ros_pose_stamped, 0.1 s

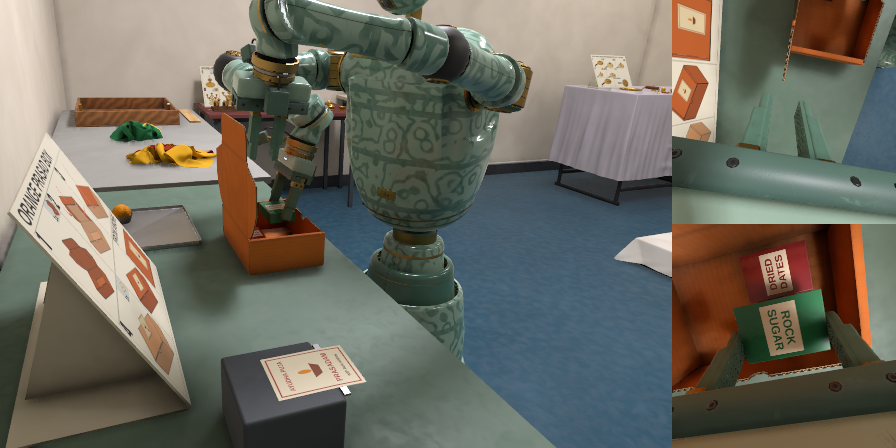R 475 -53 77, 29 -14 -95, -40 -91 1, 79. L 658 107 252, -3 -23 -97, -89 45 -8, 24. Base. Camera 1199 737 428, -71 -62 -34, -67 74 4
right_pose: {position: {x: 0.4747, y: -0.0532, z: 0.0767}, orientation: {x: 0.966, y: -0.203, z: 0.159, w: 0.037}}
right_gripper: {position: 0.0795}
left_pose: {position: {x: 0.6581, y: 0.1065, z: 0.2520}, orientation: {x: 0.517, y: -0.848, z: 0.091, w: 0.073}}
left_gripper: {position: 0.0243}
base: {forward: 0.0000, left: 0.0000, turn_left: 0.000}

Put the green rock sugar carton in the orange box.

right_pose: {position: {x: 0.4746, y: -0.0540, z: 0.0468}, orientation: {x: 0.966, y: -0.203, z: 0.159, w: 0.036}}
right_gripper: {position: 0.0755}
left_pose: {position: {x: 0.6580, y: 0.1064, z: 0.2521}, orientation: {x: 0.517, y: -0.848, z: 0.091, w: 0.073}}
